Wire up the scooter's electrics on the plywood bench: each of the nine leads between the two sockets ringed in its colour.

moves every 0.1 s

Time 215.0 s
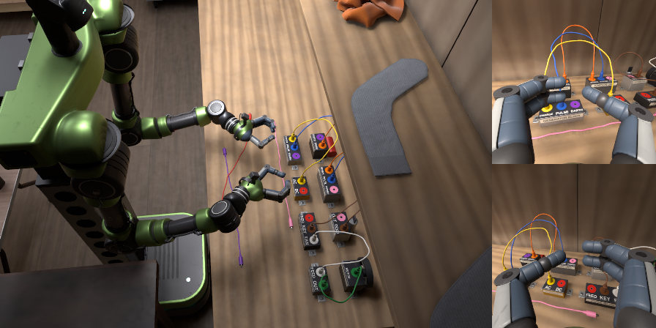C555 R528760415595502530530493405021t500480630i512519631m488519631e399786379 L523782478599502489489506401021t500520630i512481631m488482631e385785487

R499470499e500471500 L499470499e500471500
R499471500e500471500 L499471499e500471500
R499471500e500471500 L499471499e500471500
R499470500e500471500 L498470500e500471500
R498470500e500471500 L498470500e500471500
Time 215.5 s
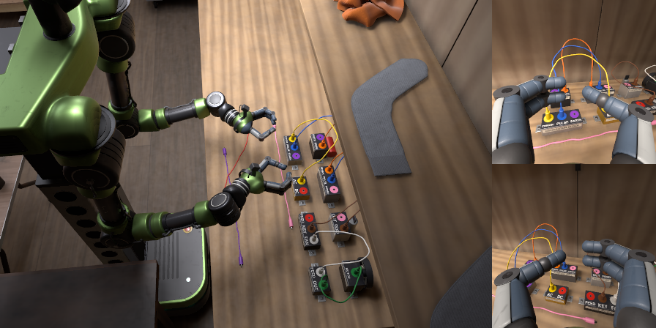C555 R528749414595502530530493405021t500480630i512519631m488519631e399775379 L523771478599502489489506401021t500520630i512481631m488482631e385774487

R498470500e500471500 L498470500e500471500
R498471500e499471500 L499471500e500471500
R499471500e500471500 L499471500e500471500
R499471500e500471500 L499471500e500471500
R499470500e500471500 L499470500e500471500
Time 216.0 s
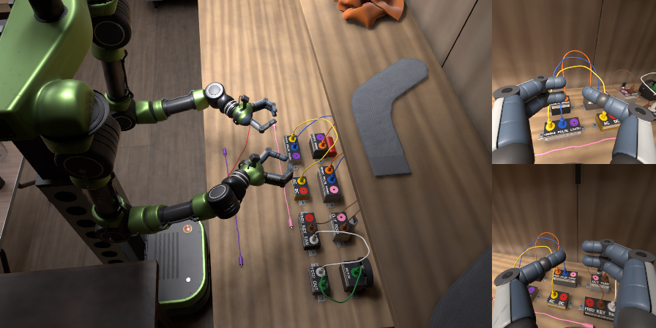C555 R528738414595502530530493405021t500480630i512519631m488519631e399763379 L523760478599502489489506401021t500520630i512481631m488482631e385763487

R499471500e500471500 L499471500e500471500
R499473500e499471500 L499473500e500471500
R498477500e498471500 L499477500e500471500
R498482500e498476500 L499482500e500476500
R498488499 L498488500
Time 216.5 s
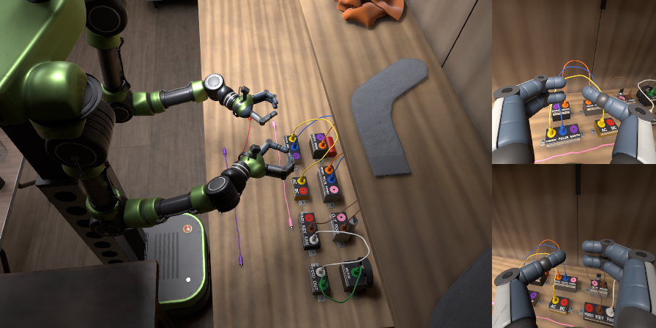C555 R528729414595502530530493405021t500480630i512519631m488519631e398752379 L523750478599502489489506401021t500520630i512481631m488482631e385752487

hold
R499497500
R499498500 L499498500
hold
hold
R499506498499501504500 L498504504500500503500
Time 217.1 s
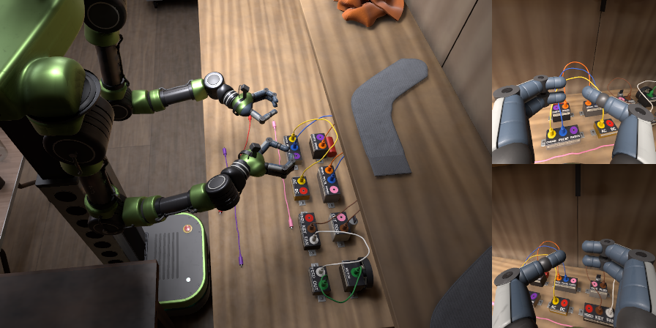C555 R528727414595502530530493405021t500480630i512519631m488519631e398751379 L523749478599502489489506401021t500520630i512481631m488482631e384750487

R499516497499502508500 L498512510501499507500
R499534494497503517500 L497525520501497515500
R499551491496505525500 L496537529501496522500
R499565489495508531500 L495547537501493528500
R499574487494511535500 L494554542502491532500
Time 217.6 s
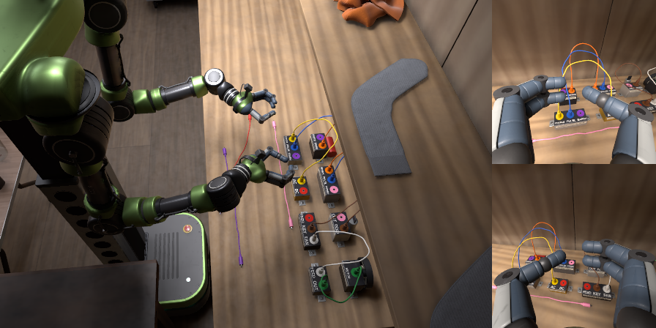C555 R529741412594525525527496404021t500480630i512519631m488519631e398751379 L522759486597522493491505401021t500520630i512481631m488482631e386750486

R499579487493513536500 L494558545502488534500
R500581486492515536500 L494560546502486535500
R500582486491516535500 L495561547502484535500
R500582486491518534500 L495561546503482535500
R500583486490519532500 L495560547503479534500
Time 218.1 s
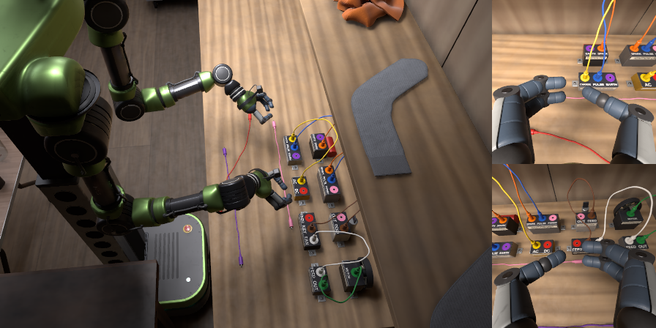C555 R529774406574567504509495401021t500480630i512519631m488519631e404751379 L520784504577563509506507400021t500520630i512481631m488482631e395751488

R501582487489520530500 L495559546504477533500
R501579487489521527500 L496557544504476531500
R500574489489520523500 L496554540504477528500
R500559491491517518500 L497543532504481522500
R499543493493512512500 L497531523503485516500
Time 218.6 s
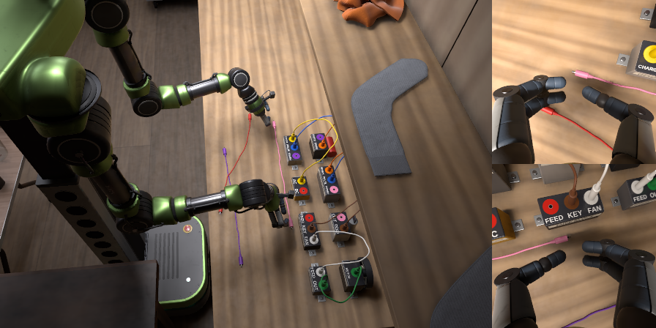C555 R529805401544587477487481403021t500480630i512519631m488519631e417751381 L518807521540586531530519407021t500520630i512481631m488482631e409751492

R499524496496507507500 L498517513
L498508506
hold
hold
hold
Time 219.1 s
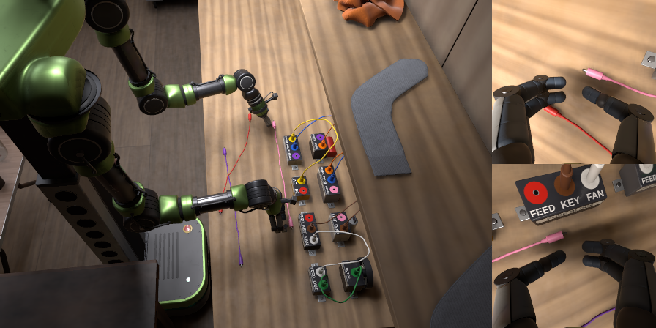C555 R528811400537588471482476404021t500480630i512519631m488519631e420751382 L518812525531588535535524409021t500520630i512481631m488482631e412750494

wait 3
R499499499
L499499499
hold
R499500499
hold
hold
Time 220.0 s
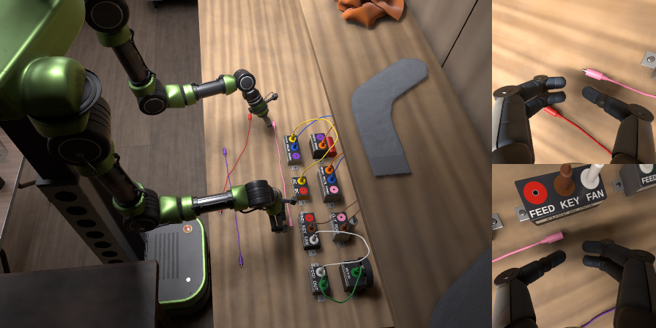C555 R529812400537589471482477404021t500480630i512519631m488519631e420751382 L518812525531588535535524409021t500520630i512481631m488482631e413750494

R511504497 L514503504
R522508496 L527507508
R529512496 L534512509
R528516498 L531515507
R520517500 L521517504
